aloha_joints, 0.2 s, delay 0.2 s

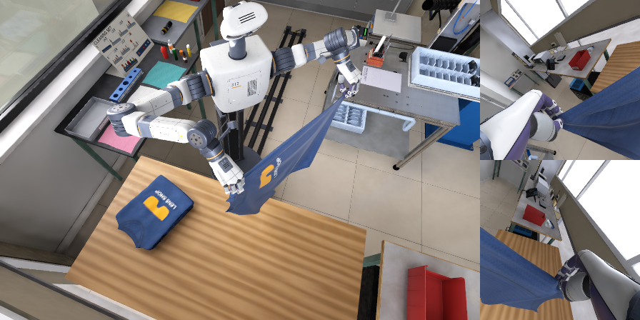R joints 124 57 -100 106 90 -64 32, 572 -219 551, 13 4 -99, 93 34 13, 0, tips 9 52 119, 18 57 125, 4 63 127, -12 53 122, -28 55 109. L joints 144 89 -96 139 85 -104 63, 361 362 551, 13 4 -99, -93 -34 -13, 0, tips 13 -51 119, 19 -60 126, 3 -57 124, -12 -52 122, -28 -54 109. Torso joints 844. Base. Camera 883 -324 1333, -44 17 -88, 38 93 -1
[2.514, 1.551, -1.667, 2.422, 1.490, -1.813, 1.101, 0.00, 0.013, -0.051, 0.119, 0.019, -0.060, 0.126, 0.003, -0.057, 0.124, -0.012, -0.052, 0.122, -0.028, -0.054, 0.109, 2.163, 0.998, -1.752, 1.846, 1.566, -1.115, 0.567, 0.00, 0.009, 0.052, 0.119, 0.018, 0.057, 0.125, 0.004, 0.063, 0.127, -0.012, 0.053, 0.122, -0.028, 0.055, 0.109, 0.844, 0.000, 0.000, 0.000]

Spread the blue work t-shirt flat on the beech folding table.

[2.506, 1.715, -1.622, 2.359, 1.444, -1.779, 0.830, 0.00, 0.020, -0.075, 0.104, 0.020, -0.035, 0.115, 0.005, -0.047, 0.120, -0.012, -0.052, 0.122, -0.028, -0.054, 0.109, 2.198, 0.964, -1.734, 1.996, 1.474, -1.157, 0.820, 0.00, 0.020, 0.076, 0.104, 0.020, 0.037, 0.116, 0.005, 0.048, 0.120, -0.012, 0.053, 0.122, -0.028, 0.055, 0.109, 0.844, 0.000, 0.000, 0.000]
